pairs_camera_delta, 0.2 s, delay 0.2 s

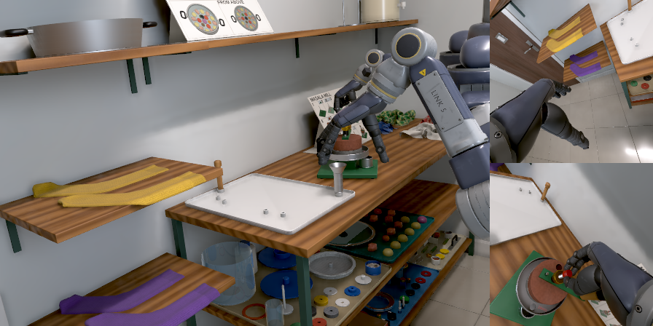R 391 -185 1756, 9 96 27, -95 1 30, 8, tips 15 35 124, 24 58 125, 6 56 125, -10 43 56, -22 42 51. L 221 -12 918, 10 96 27, 93 1 -36, 96, tips 15 12 123, 21 -106 124, 4 -106 125, -13 -107 122, -28 -104 102. Base. Camera 567, -9 -96 -27

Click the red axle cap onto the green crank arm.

R: position x=+0 y=+7 z=+1 rotation rx=+0.1 ry=+0.0 rz=+0.0 grip=-8 thumb thumb_x=+4 thumb_y=+26 thumb_z=-11 index index_x=-4 index_y=-16 index_z=-7 middle middle_x=+0 middle_y=-12 middle_z=-5 ring ring_x=+0 ring_y=-1 ring_z=+0 little little_x=+1 little_y=-1 little_z=+1 | L: position x=+0 y=+0 z=+0 rotation rx=+0.0 ry=+0.0 rz=+0.0 | base forward=+0 left=+0 turn_left=+0.0
